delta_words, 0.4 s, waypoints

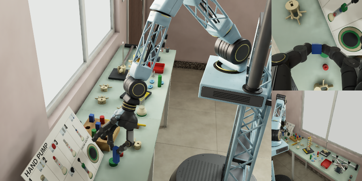R -70 877 999, -28 91 -31, -80 -4 60, 16, tips 0 -21 175, 30 101 174, 0 18 178, -30 105 172. Camera 1815, 1 51 86, 100 -2 0

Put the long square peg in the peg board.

R left 10 up 30 away 30 cw 17 close 15t500514495i500495502m500477490r500497501
